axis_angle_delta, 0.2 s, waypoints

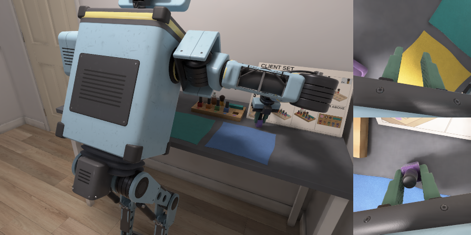R 395 -452 839, 27 12 -95, 37 -93 -1, 26. L 366 124 995, 16 -36 -92, -91 -41 0, 31. Base. Camera -608 -497 1314, 80 39 -45, 44 -90 1

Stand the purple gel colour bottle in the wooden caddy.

right position: 0.1 0.2 2.3; rotation: 0.00 0.00 -1.00 0.5; gripper: 2.0
left position: 0.0 0.0 0.0
base: 0.0 0.0 0.0
